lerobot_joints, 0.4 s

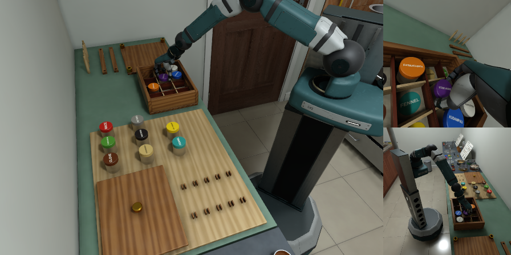R joints 88 61 73 8 0, 99 -707 74, 0 0 -100, 4 -100 0, 34, tips 15 13 124, 15 81 125, 6 43 73. Torso joints 750. Base. Camera 921 7 767, -60 -40 -70, -56 83 1
{"j1.pos": 88.1, "j2.pos": 61.3, "j3.pos": 73.2, "j4.pos": 8.5, "j5.pos": -0.2, "grip.pos": 36, "thumb_x.pos": 15.4, "thumb_y.pos": 12.9, "thumb_z.pos": 124.2, "index_x.pos": 15.1, "index_y.pos": 80.7, "index_z.pos": 125.4, "middle_x.pos": 6.2, "middle_y.pos": 43.3, "middle_z.pos": 73.4, "t1.pos": 750.4, "forward.pos": 0.0, "left.pos": 0.0, "turn_left.pos": 0.0}

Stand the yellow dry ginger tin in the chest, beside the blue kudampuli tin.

{"j1.pos": 86.8, "j2.pos": 55.2, "j3.pos": 78.5, "j4.pos": 9.2, "j5.pos": 0.0, "grip.pos": 43, "thumb_x.pos": 15.4, "thumb_y.pos": 7.9, "thumb_z.pos": 124.2, "index_x.pos": 15.1, "index_y.pos": 85.7, "index_z.pos": 125.4, "middle_x.pos": 6.2, "middle_y.pos": 43.3, "middle_z.pos": 74.0, "t1.pos": 750.4, "forward.pos": 0.0, "left.pos": 0.0, "turn_left.pos": 0.0}
